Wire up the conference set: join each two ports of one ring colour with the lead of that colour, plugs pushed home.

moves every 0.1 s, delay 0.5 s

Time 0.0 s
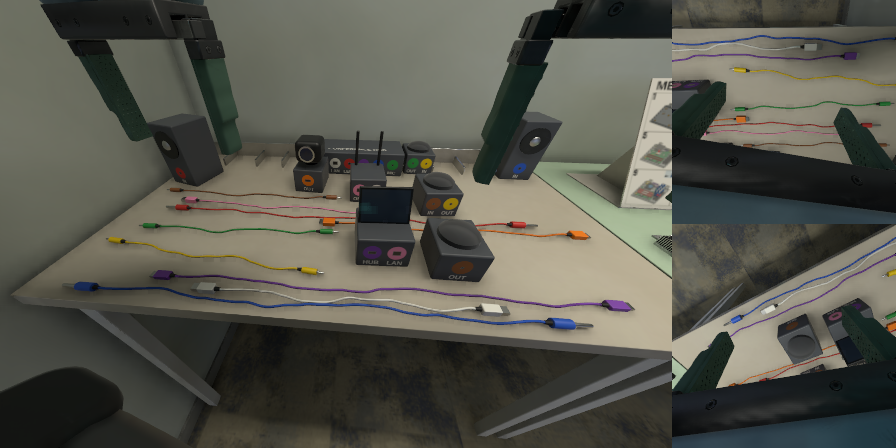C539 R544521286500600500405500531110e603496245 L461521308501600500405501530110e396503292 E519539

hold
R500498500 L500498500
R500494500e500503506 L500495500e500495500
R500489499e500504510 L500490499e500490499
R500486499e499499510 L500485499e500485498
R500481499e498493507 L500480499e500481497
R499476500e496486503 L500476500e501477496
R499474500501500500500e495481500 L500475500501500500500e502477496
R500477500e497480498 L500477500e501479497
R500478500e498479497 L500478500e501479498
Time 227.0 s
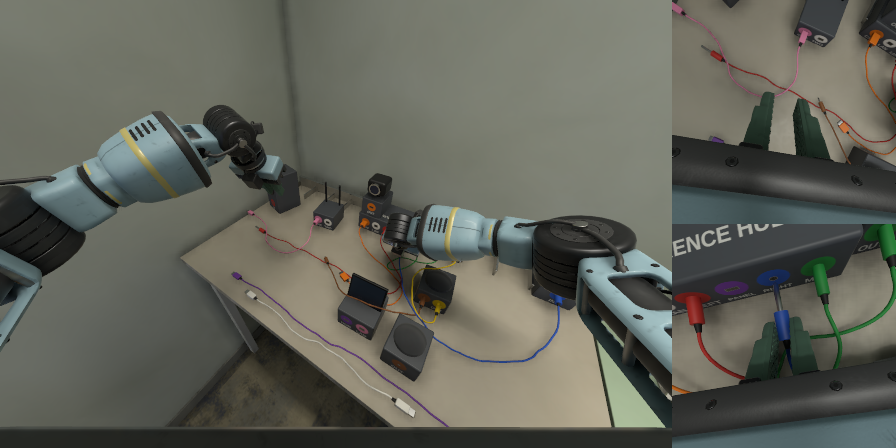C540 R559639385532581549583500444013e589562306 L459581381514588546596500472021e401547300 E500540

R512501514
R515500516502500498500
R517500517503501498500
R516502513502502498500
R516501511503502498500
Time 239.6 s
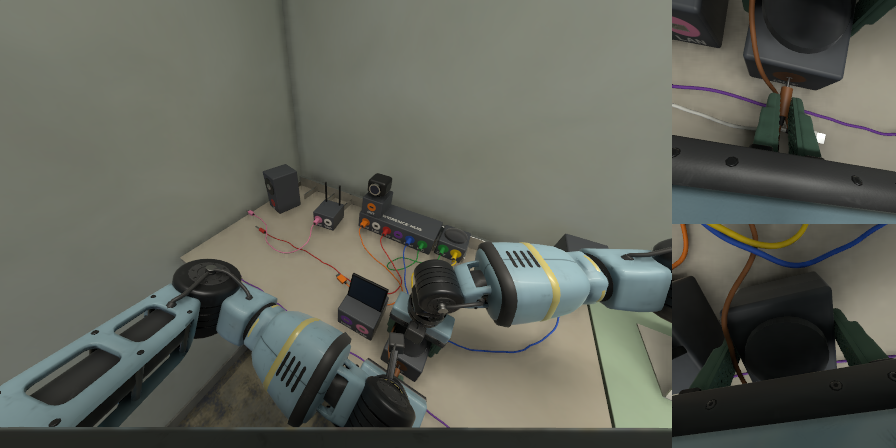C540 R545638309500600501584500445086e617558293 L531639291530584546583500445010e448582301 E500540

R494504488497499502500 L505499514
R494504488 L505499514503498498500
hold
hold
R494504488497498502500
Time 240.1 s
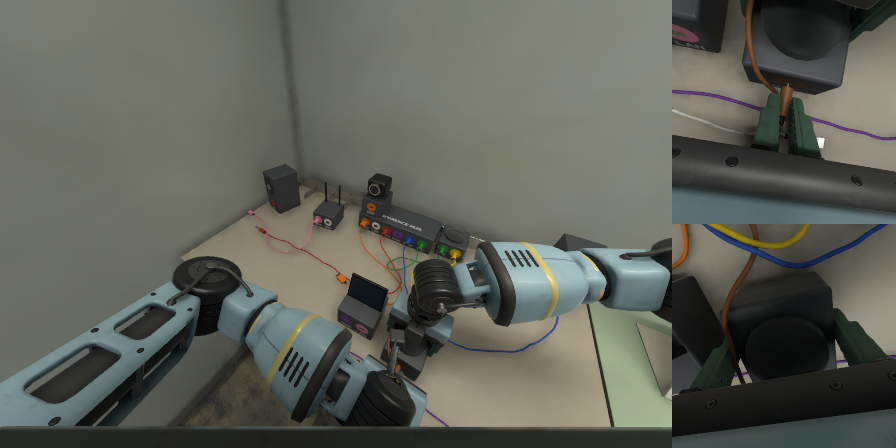C540 R545638309500600501584500446086e616559293 L532639293530584546583500445010e449581302 E500540

R495504489
R497504493498499501500 L502499508503500499500
R499504497499500500500 L501499503502500499500
R501504500500500500500 L500499500501500499500
R502504502 L499499498501501500500
R503504503 L499499497500501500500
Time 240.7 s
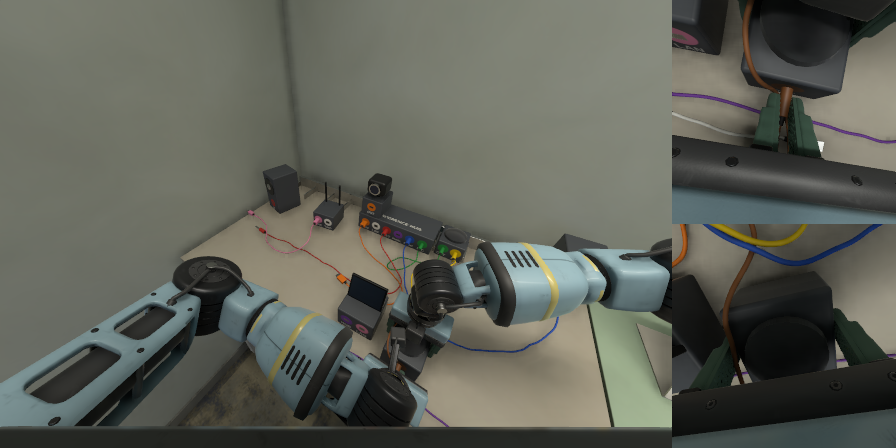C540 R545638309500600500584500445086e616559293 L533639293530584545584500445010e449581302 E500540

hold
hold
R503504503501500499520 L499500497500500501511
hold
hold
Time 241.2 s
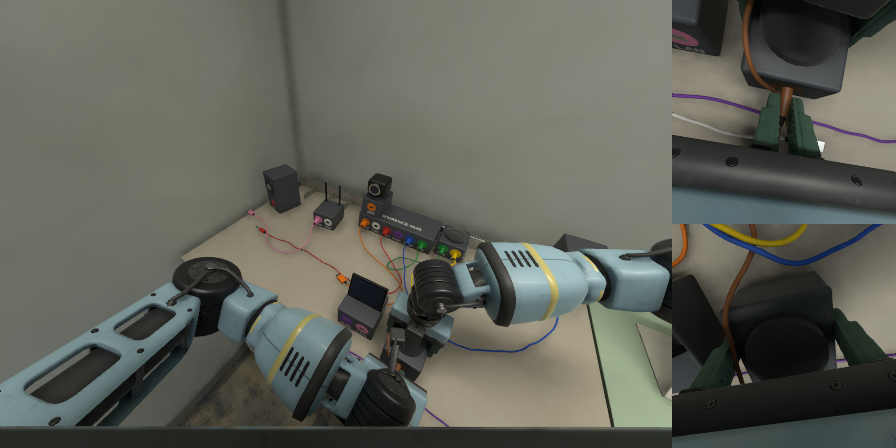C540 R545638309500600500584500445086e616559293 L533639293531583546583500445010e448581302 E500540

hold
R499492500 L498494497
R499480500 L494485493
R500467500 L492476493499503500500
R502460499e506477498 L493471498499508500500e489478510
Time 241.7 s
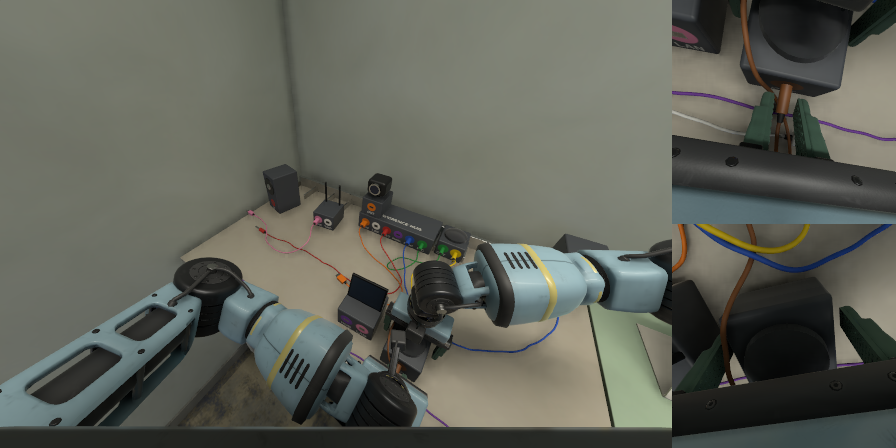C540 R545639309501600501584500445106e616559293 L532639292530584546583501445021e449582301 E500540

R512464501502497499500e511477492 L495470506499512500500e484472511
R528478503505492496500e521484482 L498472515499515501500
R542490504508488495500e528491472 L500476521499518501500
R548498505510486495500e531496465 L501480522499519501500
R549502505511486495500e533500459 L500485521500519502500
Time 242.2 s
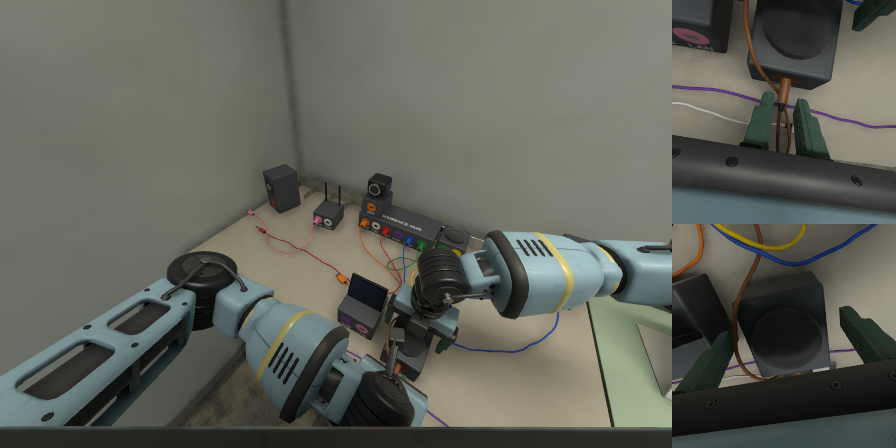C540 R545626309500600501584500445106e618552292 L530629290533584544580500440021e446576304 E500540

R548502505511486495500e531502454 L500488521500518502500
R547502505511485496500e529504449 L499491521499518501500
R547502505512485497500e527504443 L499492521499519501500
R547503505512486497500 L499495521500519502500
R547501506512486498500 L500493521500519501500
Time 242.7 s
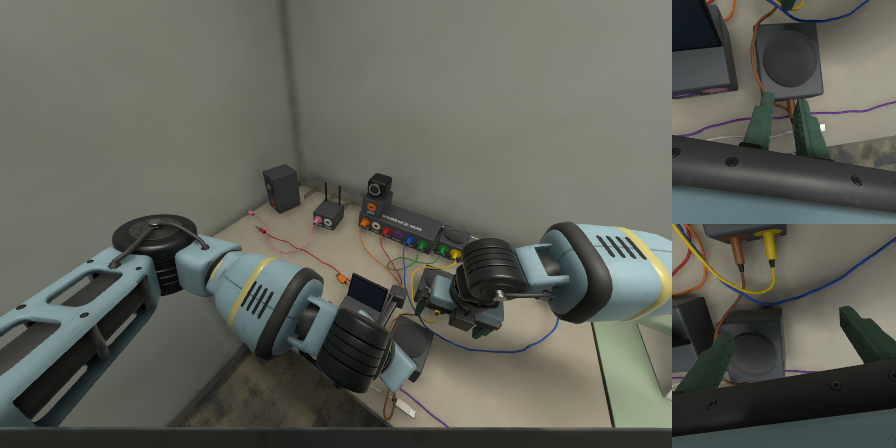C540 R569620312506598520594501467106e633547276 L529617301543586528554501416021e434561308 E500540

R542501505511487499500 L499493521500519501500
R533501503509490499500 L498494521500519502500
R521501502506493499500 L498494521501518502500
R509500502 L498494522501518501500
R502500501 L498495521500519502500
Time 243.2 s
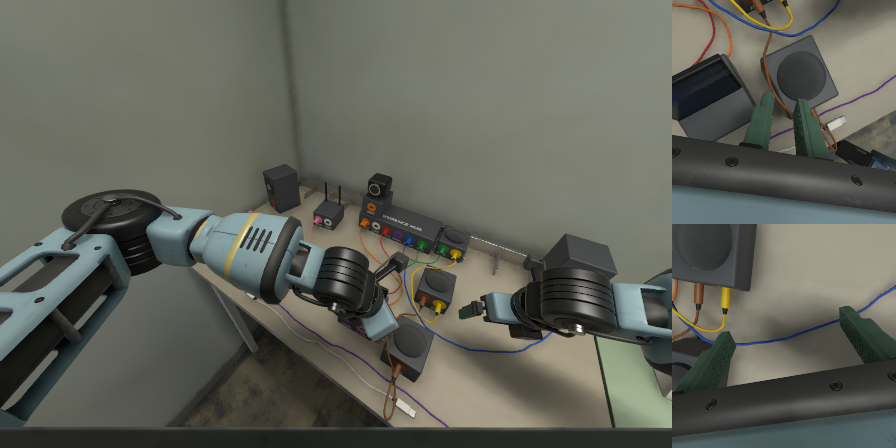C540 R594621315502591542600500493106e647550245 L529612312548587511523500403021e427552308 E500540

L498494521500519502500
L498494521501519502500
L498494521501519501500
L498494521501519501500
L497495522501518502500
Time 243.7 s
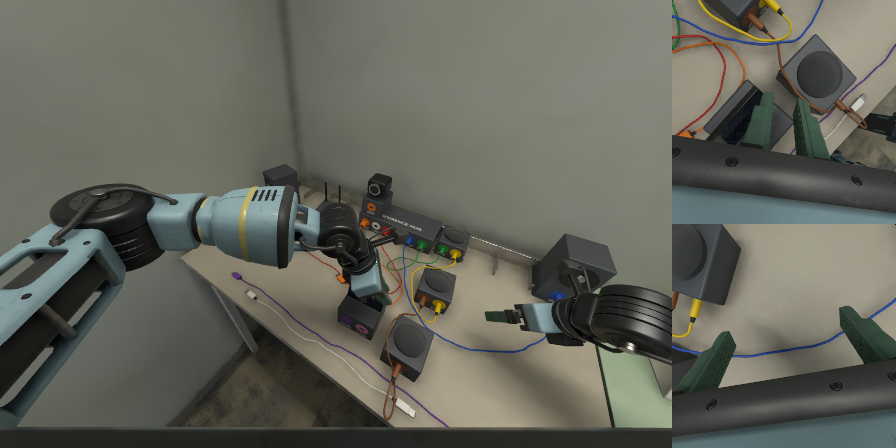C540 R602621316499588548600500502106e649551232 L528608323546589494489500401021e428551308 E500540

L497495519501516502500
L498497514501513501500
L499498509501509500500
L499499504
hold
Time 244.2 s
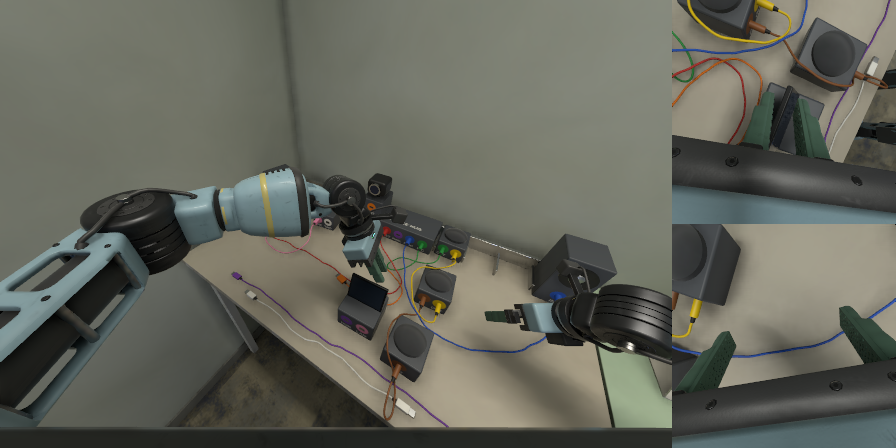C540 R602621316500588548600500501106e649551232 L526605335539590480456500410021e436553308 E500540

hold
hold
B500501499
B502504497
B504509493
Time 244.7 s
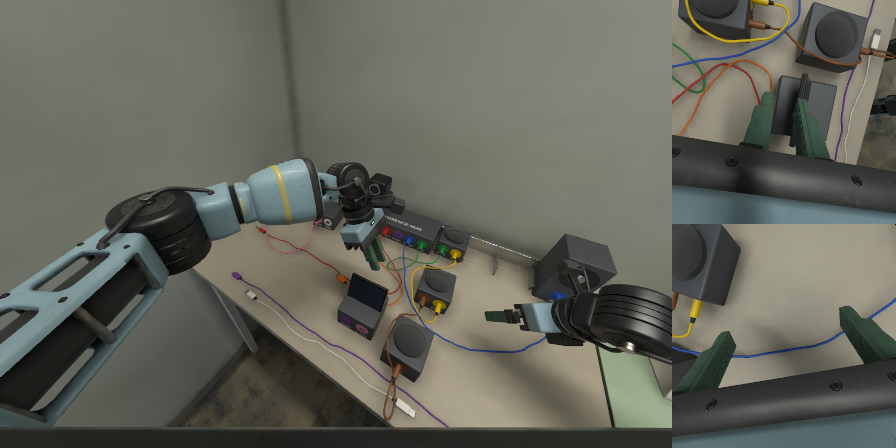C540 R602621316500588548600500501106e649551232 L526604338537590477446500416021e441553309 E500540

B506515489
B508520485
B511524482
B512528479
B513531476
B515533474
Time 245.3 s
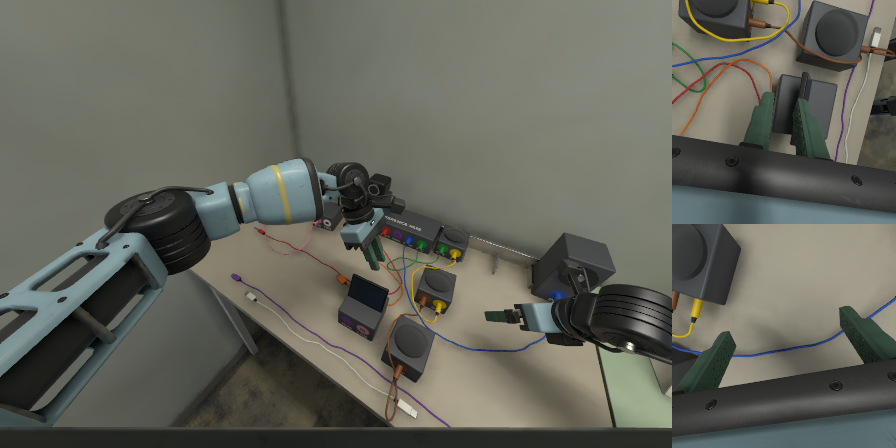C540 R602622316499588548600500501106e648551232 L525604338537590477447500415021e441553309 E500540

B516535473
B516536472
B516536472
B516536472
B516536473
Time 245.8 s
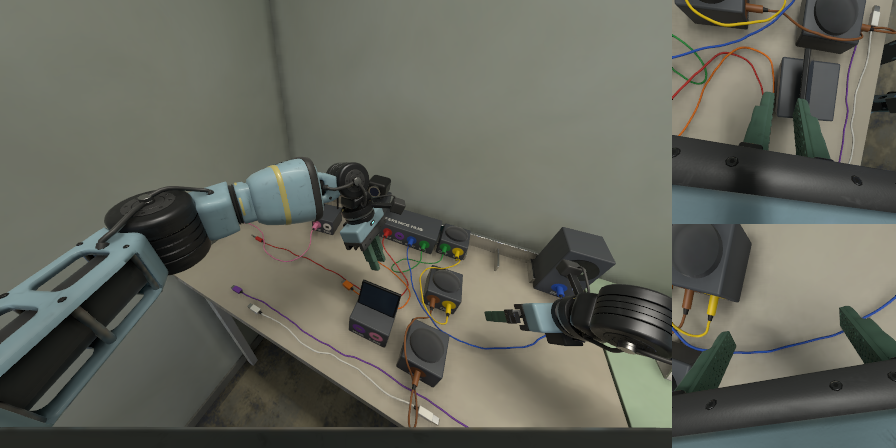C540 R602621316499588548600500501106e649551233 L526604338537590477447500415021e441553309 E500540

B515534474
B514531476
B512528478
B510525481
B509521484
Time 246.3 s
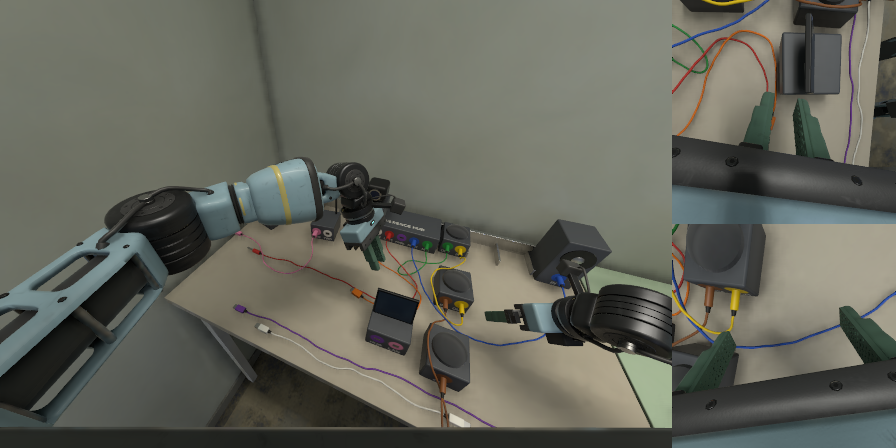C540 R602621316499588548600500501106e649551232 L526604338537590477447500415021e441553309 E500540

B507517487
B505512491
B503507495
hold
hold
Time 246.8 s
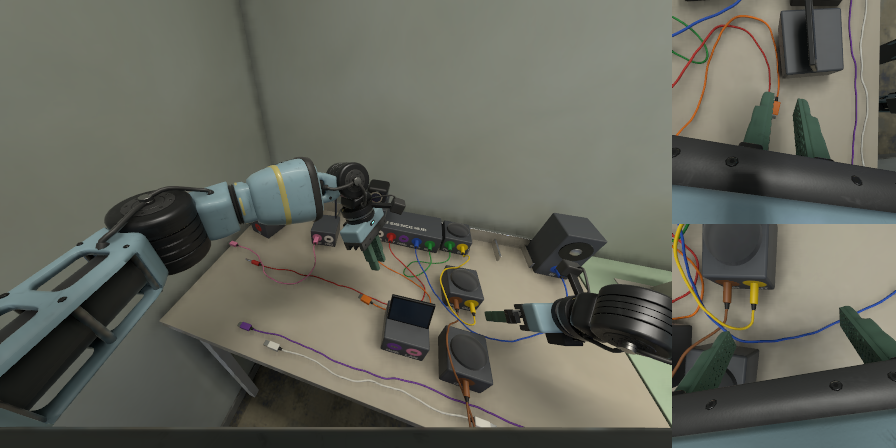C540 R602621316500588548600500501106e649551232 L526604338537590477447500415021e441553309 E500540

hold
hold
hold
L499511500500500500527
L499524500
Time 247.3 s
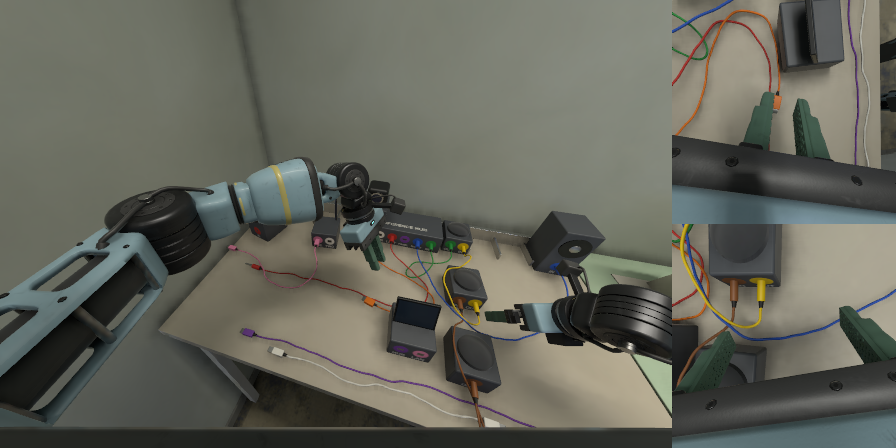C540 R602622316499588548600500501106e649551232 L526604338537590477447500415021e441553309 E500540

L499536500
L499542501
L498544501
L498541500
L499533500500500500500
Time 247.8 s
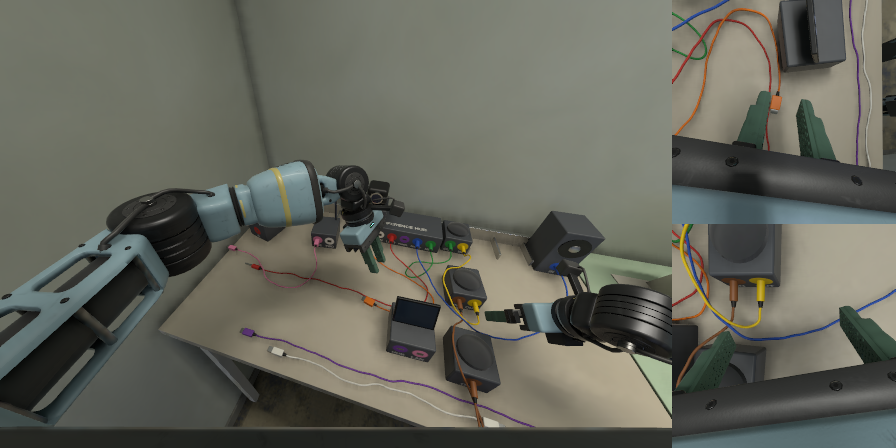C540 R602622316499588548600500501106e649551232 L525609338537590477447500415042e441556308 E500540

L500525500
L500513500
hold
L500500500
hold
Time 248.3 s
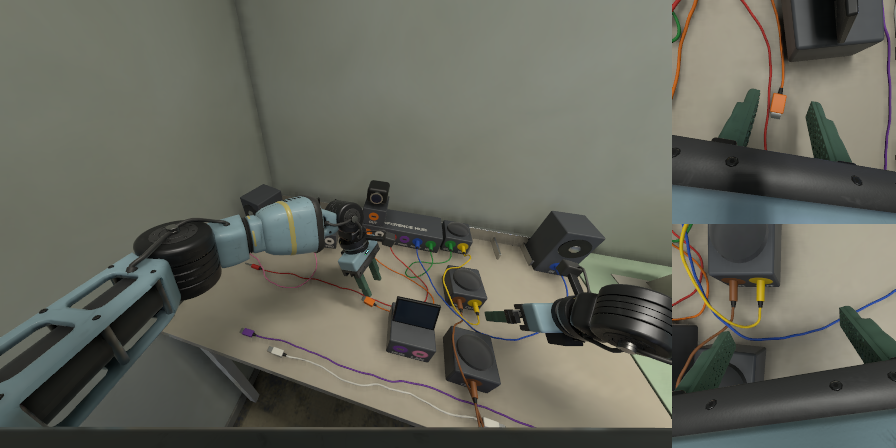C540 R602621316500588548600500501106e649551232 L525630338537590477447500416048e443567306 E500540

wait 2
L499509501500500500480
L498518502
L498521501
L498518501
L499515501
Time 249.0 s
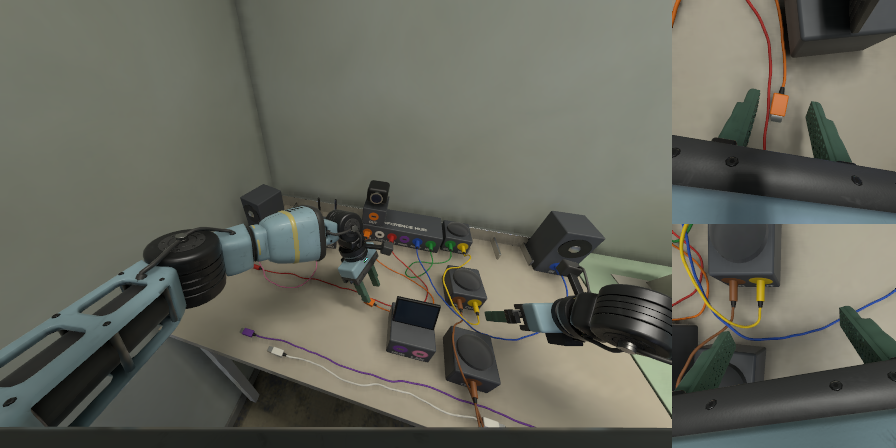C540 R602621316500588548600500501106e649551232 L525634338537590477447500415048e444569306 E500540

L500513500
L500507500
hold
L500500500
L500500500500499500472
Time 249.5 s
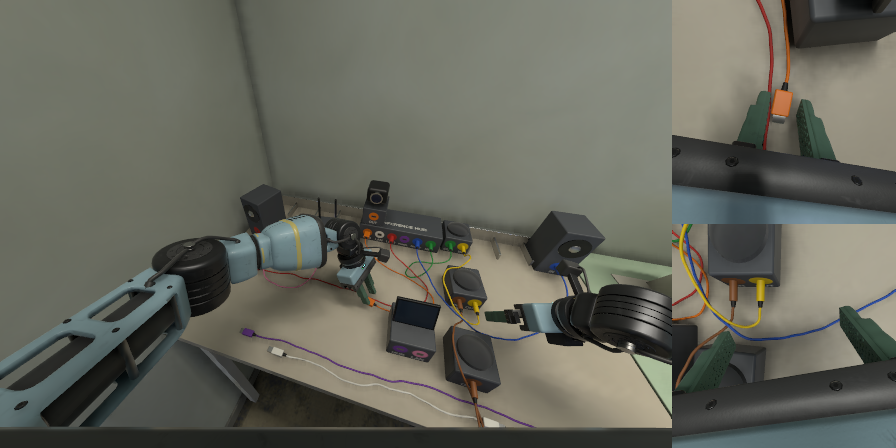C540 R602622316499588548600500501106e649551232 L524642339537590477447500415028e446574304 E500540

hold
L499500500500500500500
hold
hold
hold
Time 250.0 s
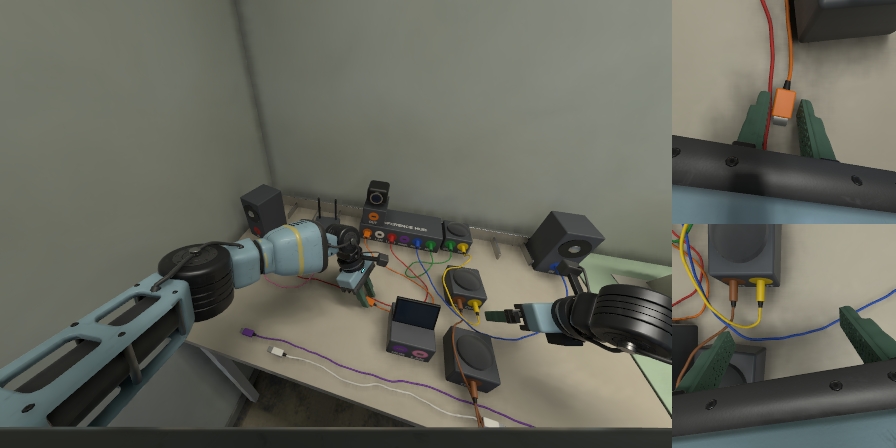C540 R602621316499588548600500501106e649551232 L524645339537590477447500415021e447575304 E500540

L494492500
L486484500500499500500
L474485500500498500500
L464492499500498500500
L456497499500498500500
L453498499499497500500
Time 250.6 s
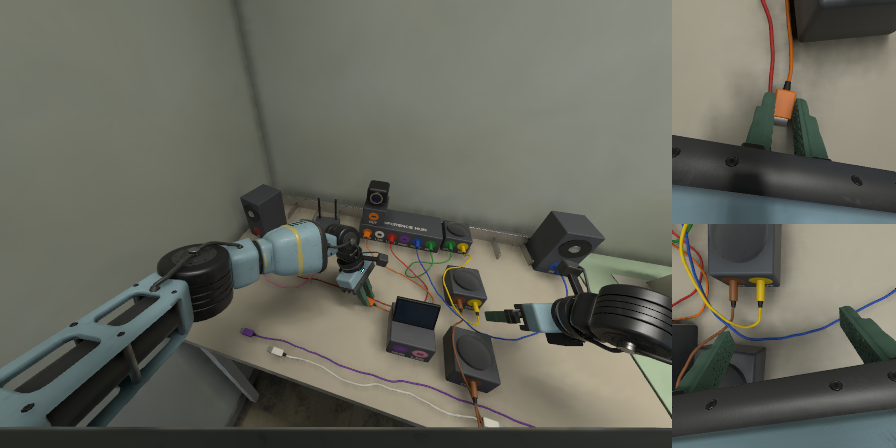C540 R602622316499588548600500501106e649551232 L523644339537590477447500415018e445575304 E500540

L452499499499497500500
L452500499500497500500e458494491
L456501499500498500500e463494490
L462502499500498500500
L473506499
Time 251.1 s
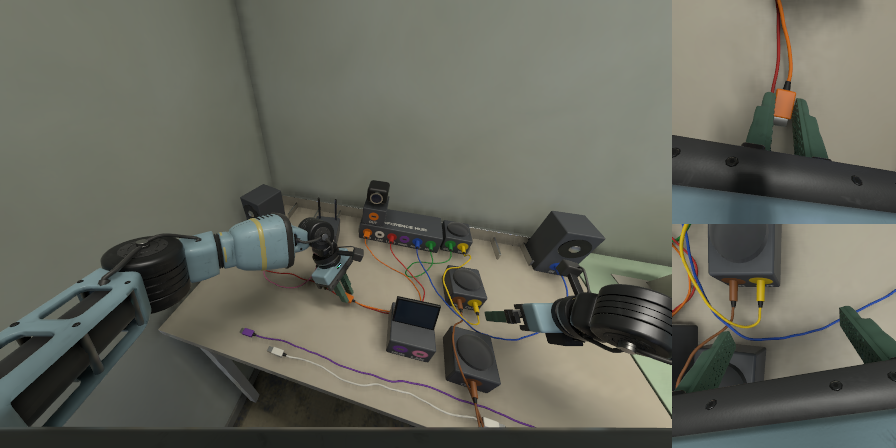C540 R602622316499588548600500501106e649551232 L503639338538590479451500413018e424572304 E500540

L483509500500499500500
L489512500
L491512500500499501500
L495508500
hold
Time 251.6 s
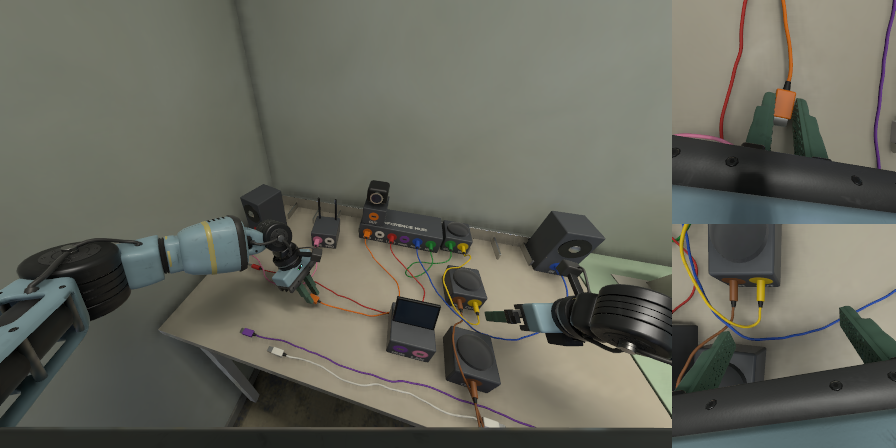C540 R602621316499588548600500501106e649551232 L482640337539590481455501411018e406570298 E500540

hold
L500500500500500500515
hold
hold
hold
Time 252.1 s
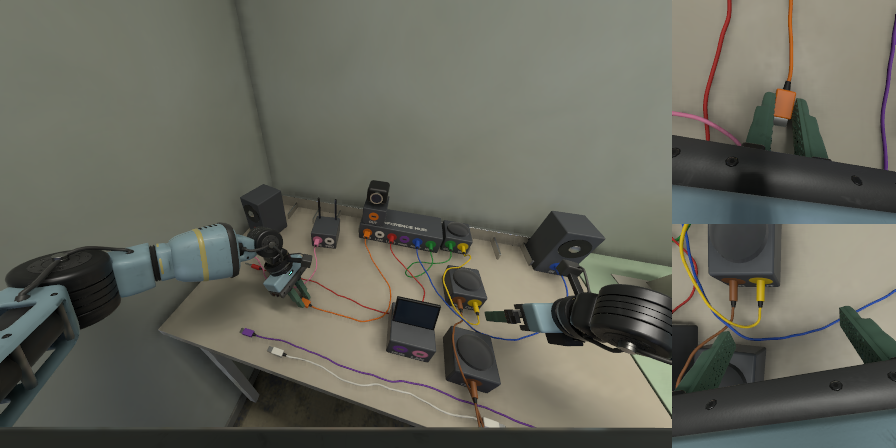C540 R602621316500588548600500501106e649551232 L478645337539590481456500410018e404572297 E500540

L500498500
L500487500
L500475500
L500471501
L500474500
L500484500
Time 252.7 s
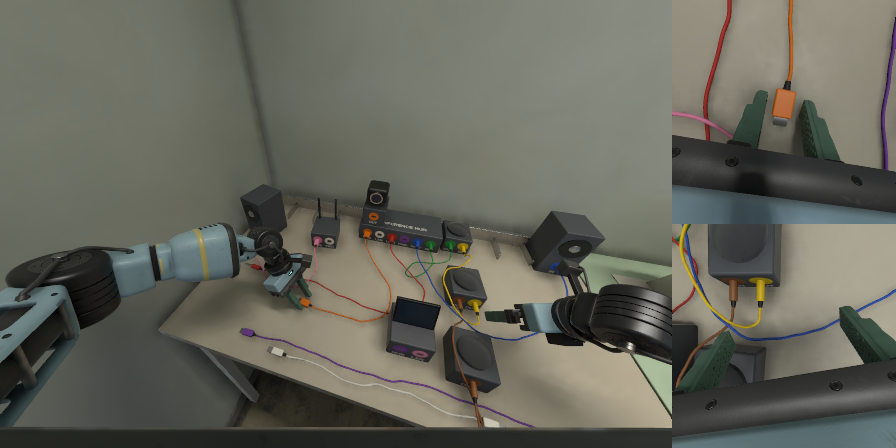C540 R602621316499588548600500501106e649551232 L478644337539590481456500410033e404572297 E500540

hold
hold
hold
hold
Le500508498
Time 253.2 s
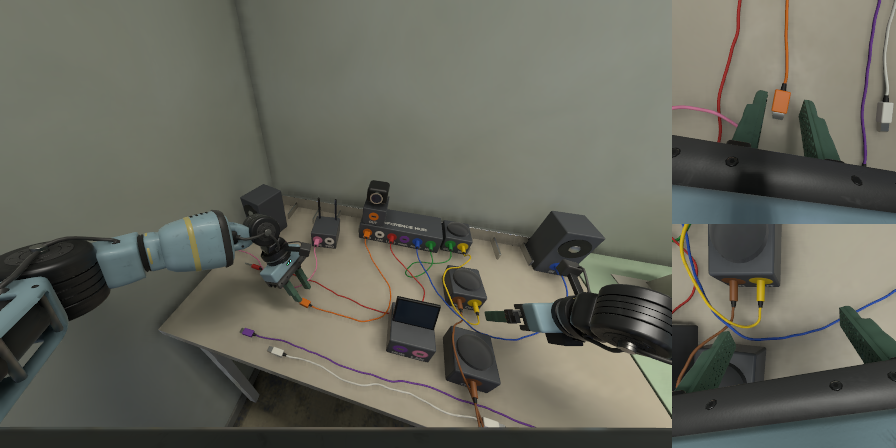C540 R602621316499588548600500501106e649551232 L478632337539590481456500410033e401566297 E500540

Le500518495
Le501524493
Le502524493
Le503524493
Le505524492
Le506524492
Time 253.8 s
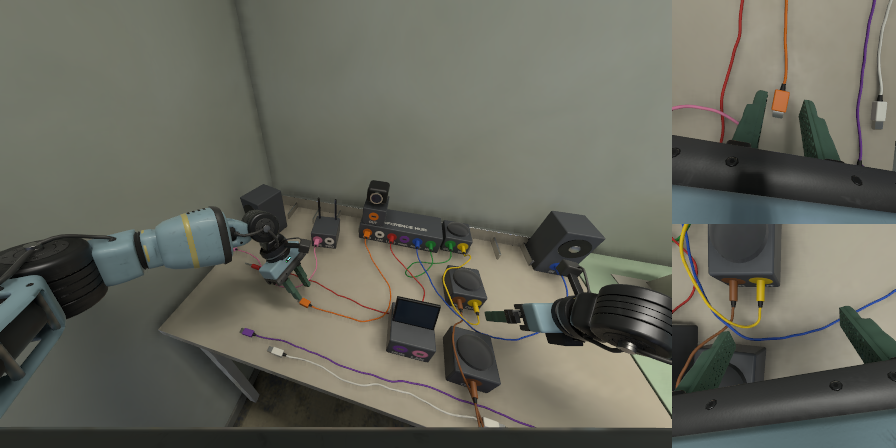C540 R602621316499588548600500501106e649551232 L478632337539590481456500410033e401569296 E500540

Le508523492
L500501500499500500500e509524492
L500499501e510522492
Le512523491
L500500500e513522491
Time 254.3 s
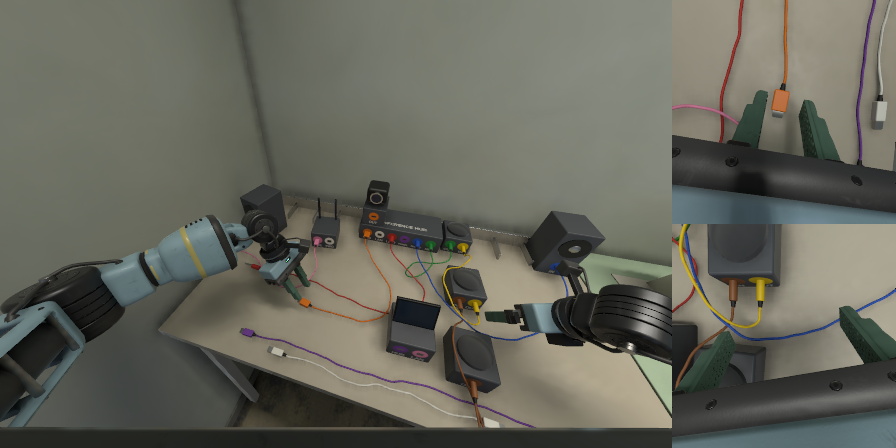C540 R602621316499588548600500501106e649551232 L478632337539590481455501411033e403582292 E500540

Le514521491
L500501499500499500500e515519491
Le510511494
hold
hold
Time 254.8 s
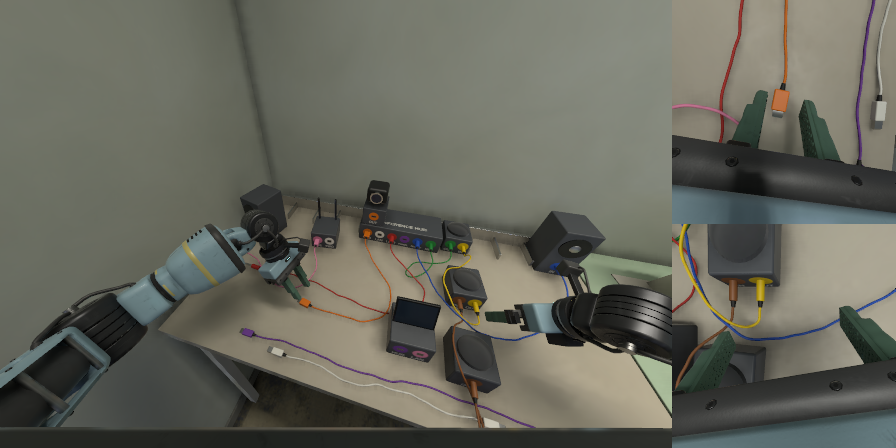C540 R602621316499588548600500501106e649551232 L478632337539590480455500411033e409594288 E500540

hold
hold
R487494500500496500460 L495499502500495500500
R472487501501491500460 L490498505500490500500
R459481502501486500460 L486497507500485500500
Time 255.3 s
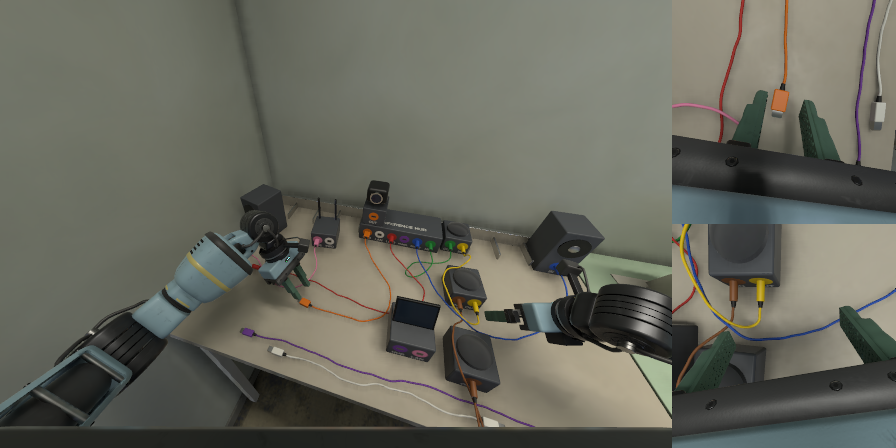C540 R602622316499588548600500501106e649551233 L478632337539590481456500410033e413600286 E500540

R452478502501484500460 L484496508500482499500
R449477502502483501473 L483496508500481499500
R448477502502483501500 L482496508500481500500
R448477502501483501500e490490539 L482496508500481500500
R448479501501483501500e486487542 L482496508500481499500
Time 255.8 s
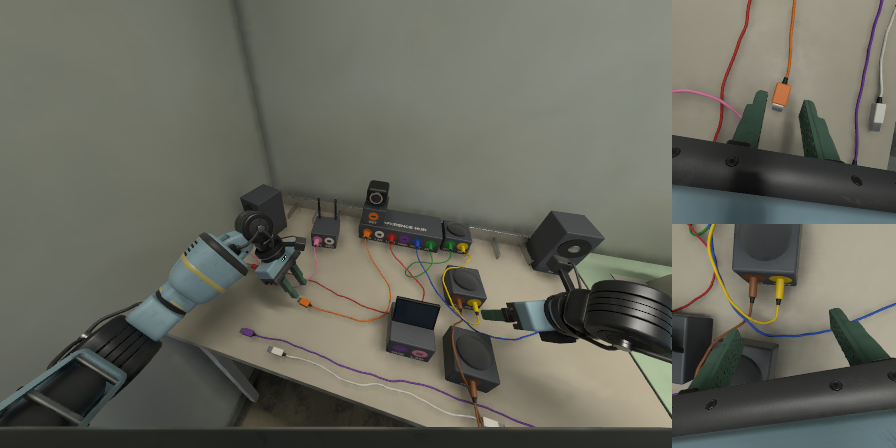C540 R589616316492587548599500516066e649551237 L474631339542590488472500404033e410600284 E500540

R447482501501483501500 L482496508500481499500
R446486501501484501500 L482496508499481500500
R445491501501485501500 L482495509500481500500e492503491
R444497501501486501500 L482496509500481499500e493504490
R445504500501487501500 L482497507500481499500
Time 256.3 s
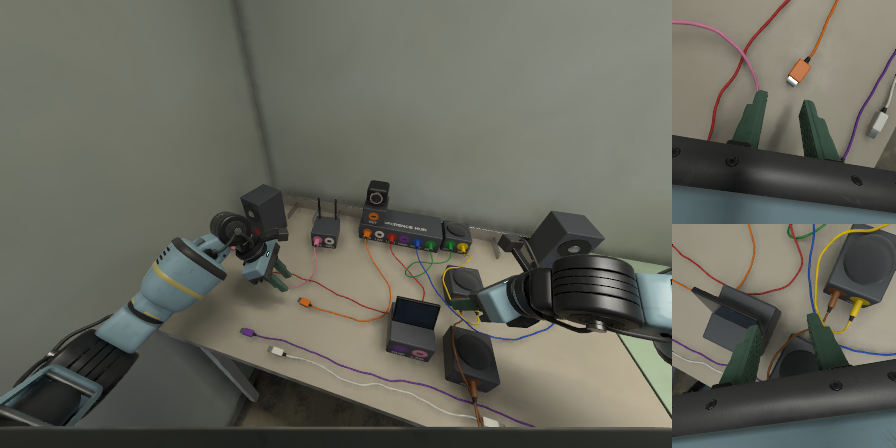C540 R561604317476586546589500546046e644546256 L464629343545589503507500400033e402601278 E500540

R445508500501488501500e462500544 L481495508500481500500
R446512500501489501500e459504541 L481496508500481500500
R447515500501490501500e457508537 L481496508501481500500
R448517500500490501500e456511532 L481497508501481500500
R448516500500490501500e455512528 L481496508500481500500
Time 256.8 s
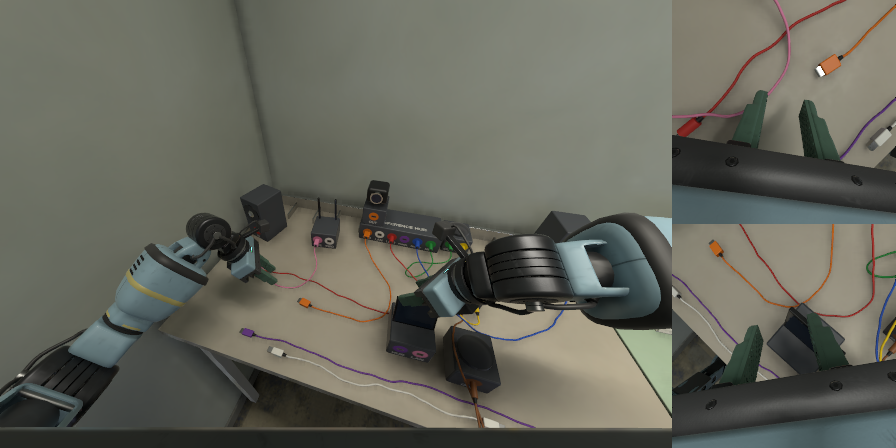C540 R534601317465585540575500566046e628543282 L455626347543589517538500408033e398603272 E500540

R448516500501490501500e454513524 L481495508500481500500
R448517500501491501500e454514520 L481496507500481500500
R448516500501491501500e454513517 L480495507501481500500
R448516500501490501500e454513513 L479496507501481500500
R448516500500490501500e454513510 L480497507500482500500
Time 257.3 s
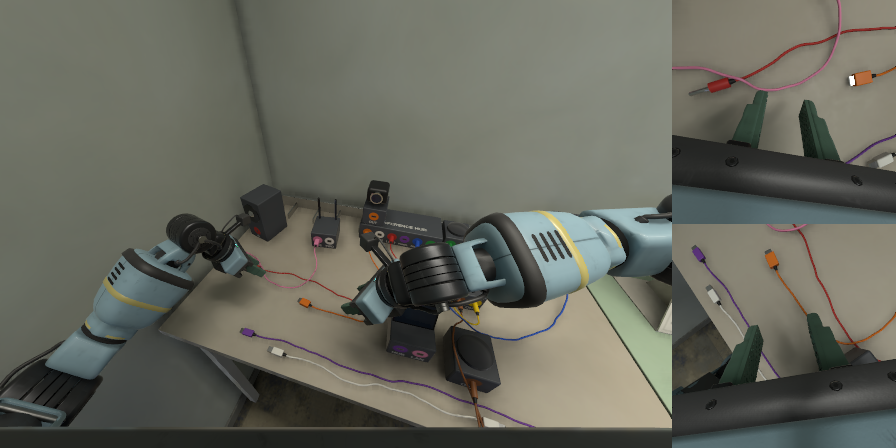C540 R502610316456584532559500581046e604547301 L444624352533589533571500430033e394603269 E500540

R448515500501490501500e454511506 L481495507501482500500
R448517500501491502500e454512503 L484498505500485500500
R449517500500491502500 L488498504500489500500
R451518500500491501500 L493499502500494500500
R455520501501491501500
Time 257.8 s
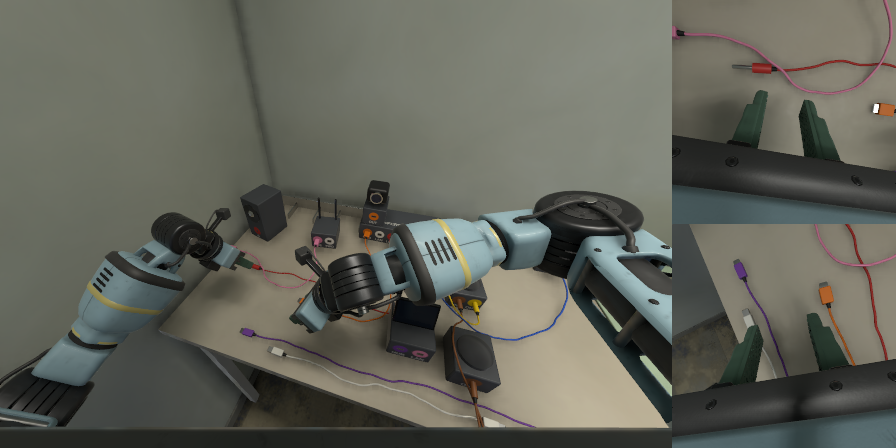C540 R476618316451583525545500589046e578554309 L434622355521588542589500455033e393604267 E500540

R469522501501494501500 L500500500
R486523501500497500500
R497515501500499500500
hold
hold
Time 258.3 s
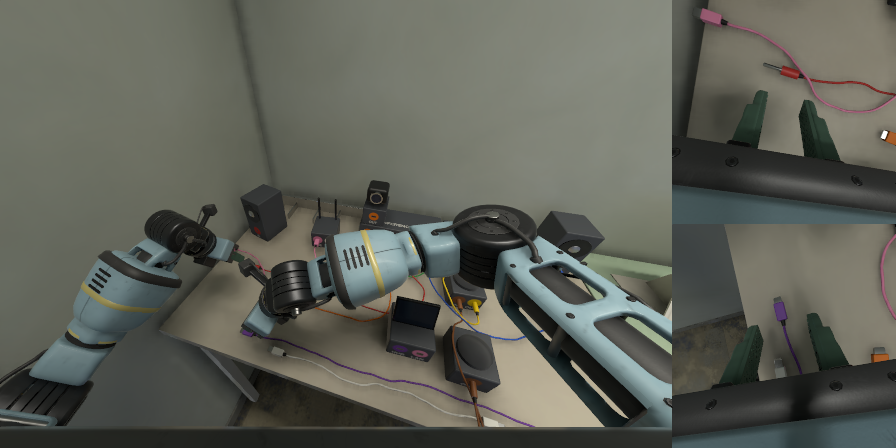C540 R447629315445582516528500596046e553561309 L429621357514588546596500472033e393604266 E500540

hold
hold
hold
hold
R501500501
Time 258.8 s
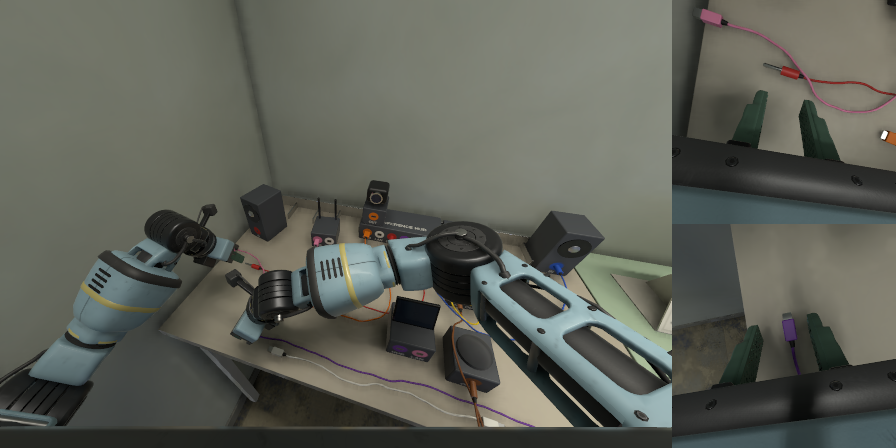C540 R445634315445582515526500597046e549566307 L429621357514588546596500471033e393604267 E500540

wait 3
R500510500500500500482
R499520501e496510497
R499524501500501500500e495512497
R499521500e496511497
R500517500
R500513500
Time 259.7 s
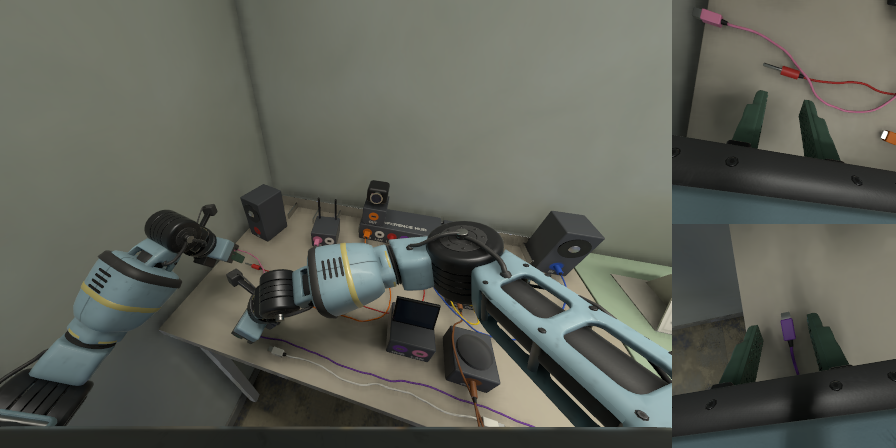C540 R445634316445582515526500596046e549567307 L429621357514588546596500471033e393604267 E500540

R500508500
hold
R500501500
R500501500500500500472
hold
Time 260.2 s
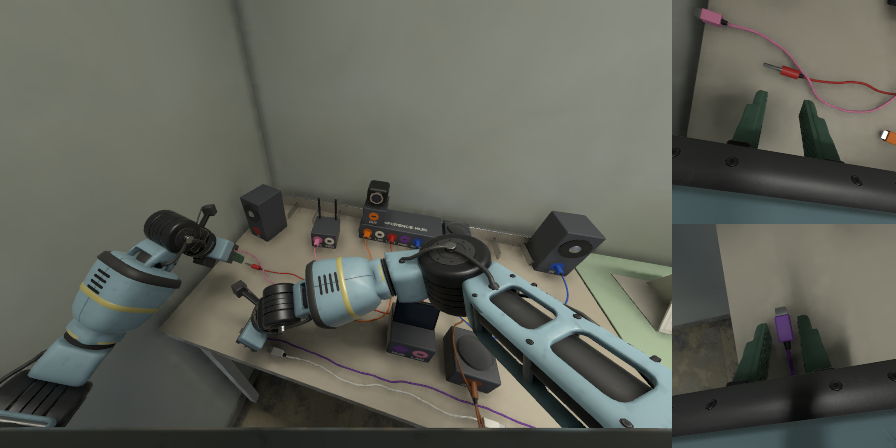C540 R445645316445582516527500596028e547572305 L429621357514588546596500471033e393604266 E500540

hold
hold
hold
hold
hold
hold
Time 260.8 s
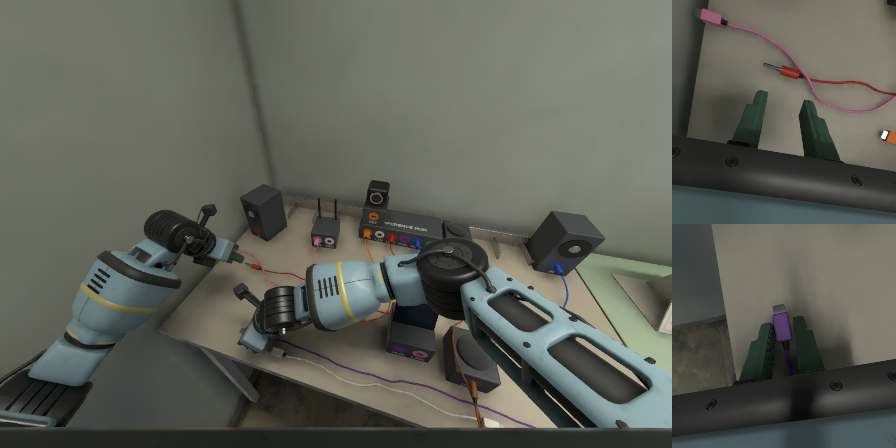C540 R445646316445582516527500596015e547572305 L429621357514588546596500471033e393604266 E500540

R500489500
R501478502
R506472510500502500500
R513475519500505500500
R521482532500509500500
R527490540500511500500e520489504
R530494545500512500500e520491504
R531494546500512500500e519493503
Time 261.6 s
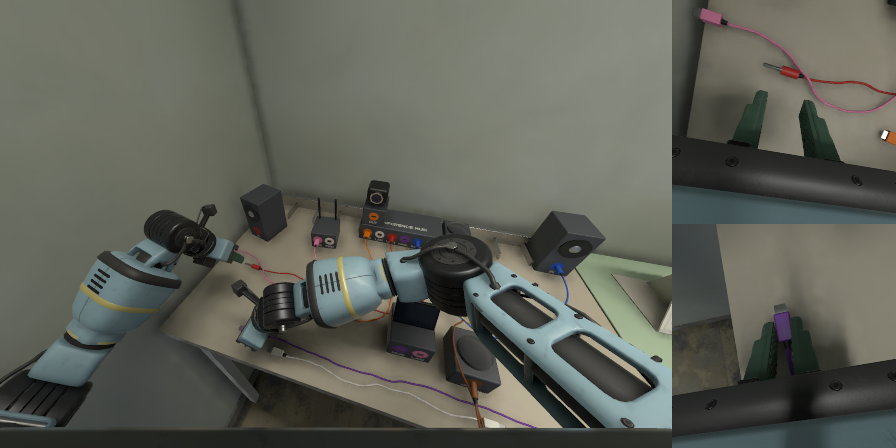C540 R446640316445582516527500596015e549568306 L429621357514588546596500471033e393604266 E500540

R531496546500512500500
R531494546500512500500
R532495545500512500500
R532495544500512500500
R536496541500514500500
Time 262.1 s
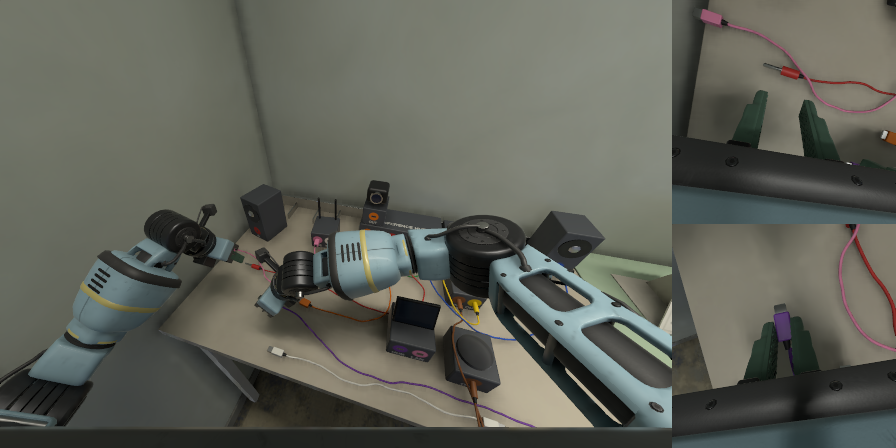C540 R458633336449582525544500590015e560563309 L429621357514588546596500471033e393604266 E500540

R539497537500516500500
R543498530501517499500e518493500
R545498522501518499500e521493499
R545499515500519500500e524495497
R545501509500519500500e525498496
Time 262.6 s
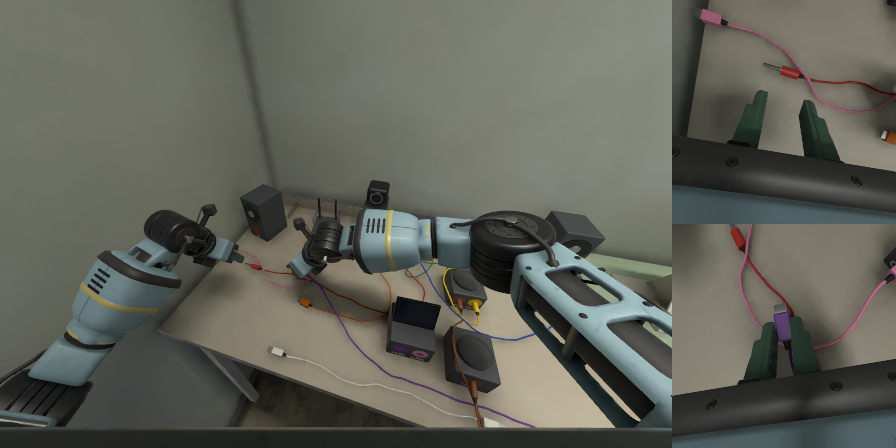C540 R475630360455582536563501577015e567562309 L429621357514588546596500471033e393604266 E500540

R545503506500519500500e525499496
R545503505500518500500e524499495
R545501505500518500500
R545500506500519500500
R545503505499519500500
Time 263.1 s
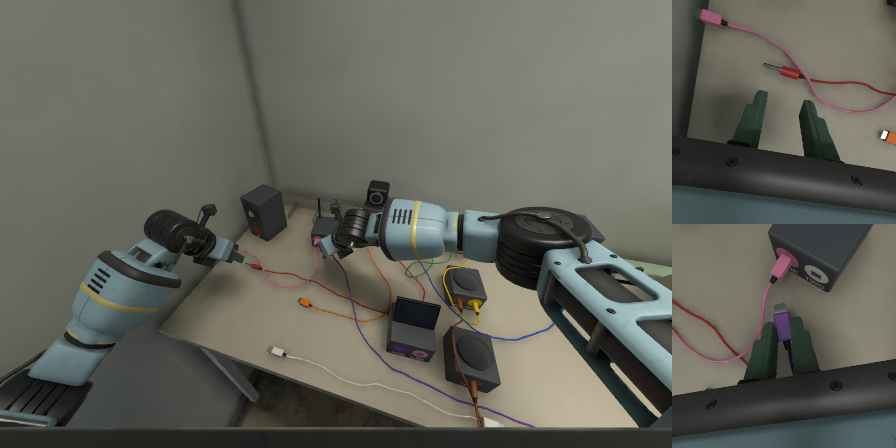C540 R501629374472582550587500549015e579560309 L429621357514588546596500471033e393604266 E500540

R545502505500518500500
R545501505500518499500e516498494
R545501505500519499500e514497495
R545501505500519500500e514498495
R544504505500518500500
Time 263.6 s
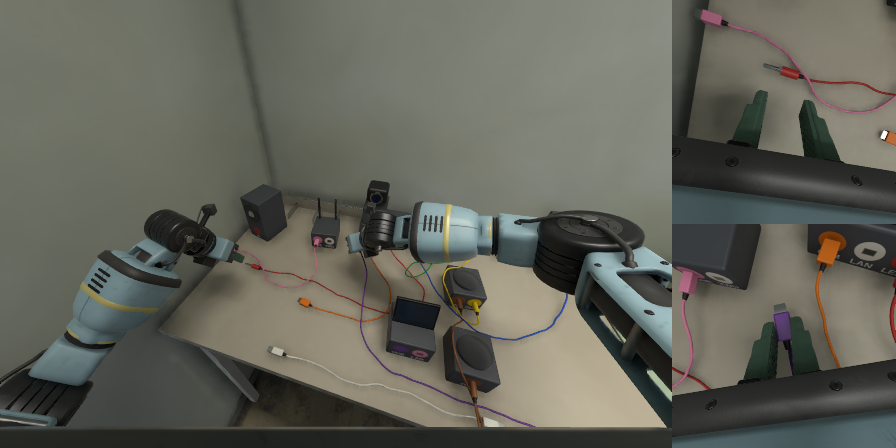C540 R526630377490582557599500516015e592560306 L429621357514588546596500471033e393604266 E500540

R537506508500514500500
R527511511500510500500
R516514513500506499500
R508514513
R503509507
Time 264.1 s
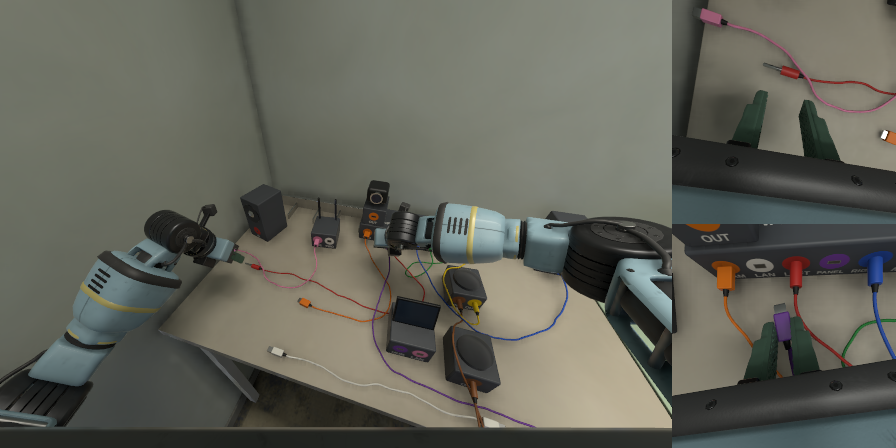C540 R550631380510582557598500482015e600559302 L429621357514588546596500471033e393604266 E500540

R501503502
R500500500
hold
hold
hold
